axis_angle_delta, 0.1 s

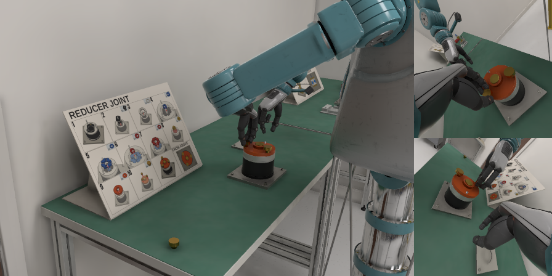R 491 -80 104, 0 0 -100, 26 97 0, 10, tips 16 29 124, 15 65 126, 7 43 74. L 442 95 121, 1 1 -100, -17 99 1, 16, tips 19 -32 124, 24 -64 125, 6 -61 124. Base. Camera -364 1022 589, 68 -64 -36, -68 -73 3

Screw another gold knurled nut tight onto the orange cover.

right position: 0.0 0.0 0.0; gripper: 1.1; thumb: 0.0 -0.1 0.0; index: 0.0 0.1 -0.1; middle: 0.0 0.0 0.0
left position: -0.2 -0.1 0.0; rotation: -0.01 0.02 -1.00 26.5; gripper: 0.2; thumb: -0.6 -1.0 -0.3; index: -0.1 0.7 -0.2; middle: 0.0 0.4 -0.1
base: 0.0 0.0 0.0
